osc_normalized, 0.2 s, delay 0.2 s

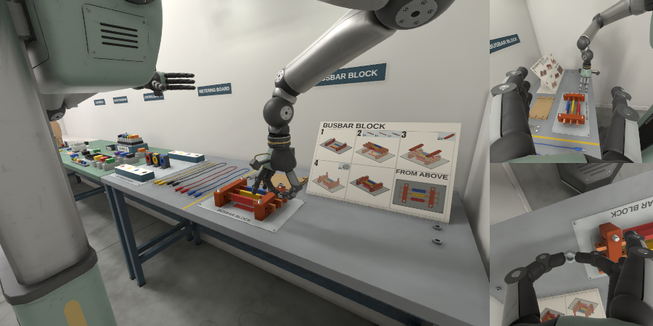R 350 -251 109, 1 0 -100, 21 98 0, 12, tips 0 -17 128, 23 84 142, 0 12 130, -23 85 142. L 388 192 448, 14 -98 -15, -98 -12 -14, 126, tips 0 76 145, 23 -74 147, 0 -74 147, -23 -74 147. Base. Camera -149 -531 387, 75 60 -29, 61 -79 -7

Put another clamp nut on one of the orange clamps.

[0.039, 0.188, -0.092, -0.003, -0.001, 0.406, 1.00, 0.000, 0.000, 0.000, 0.000, 0.000, 0.000, 0.000, 0.000, 0.000, 0.000, 0.014, -0.002, 0.001, 0.003, -0.001, 0.000, 0.000, 0.000, -1.00, 0.000, 0.000, 0.000, 0.000, 0.000, 0.000, 0.000, 0.000, 0.000, 0.000, 0.000, 0.000, 0.000, 0.000, 0.000]
